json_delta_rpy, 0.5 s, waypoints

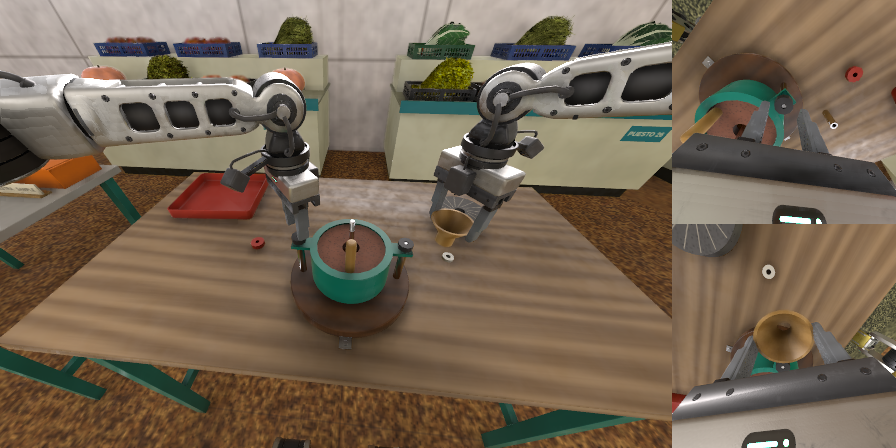R 454 -193 168, 0 1 -100, -85 -52 0, 74. L 436 98 158, 0 0 -100, 80 59 0, 40. Base. Head 3 41. Camera 124 5 439, 75 5 -66, 6 -100 0

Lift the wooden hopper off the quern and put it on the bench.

{"right": {"position": {"x": 15.8, "y": -125.3, "z": -66.6}, "rotation": {"roll": -0.4, "pitch": 0.0, "yaw": -17.6}, "grip": 0.58}, "left": {"position": {"x": -0.1, "y": -0.4, "z": -0.5}, "rotation": {"roll": 0.0, "pitch": 0.0, "yaw": 0.1}}, "base": {"forward": -0.2, "left": 0.0, "turn_left": 0.0}}
